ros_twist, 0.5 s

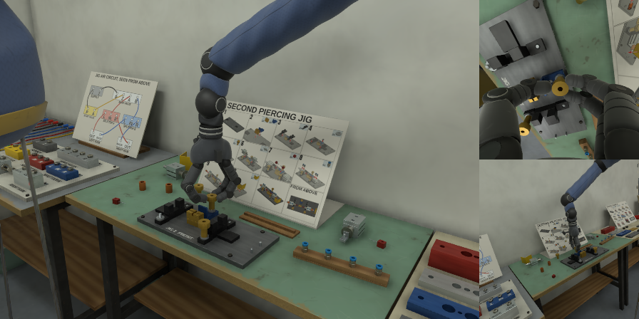R 594 -277 58, -1 0 -100, 71 -70 0, 20, tips 0 -23 159, 15 19 161, -15 20 161. Base. Camera -317 -604 521, 91 25 -34, 27 -96 2

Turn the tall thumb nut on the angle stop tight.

twist: {linear: {x: 0.003, y: 0.001, z: 0.000}, angular: {x: -0.01, y: 0.00, z: -1.53}}
gripper: {position: 0.002}
thumb: {thumb_x: 0.000, thumb_y: 0.021, thumb_z: -0.007}
index: {index_x: 0.000, index_y: -0.010, index_z: -0.007}
middle: {middle_x: 0.000, middle_y: -0.012, middle_z: -0.006}
cmd_vel: {linear: {x: 0.000, y: 0.000}, angular: {z: 0.000}}
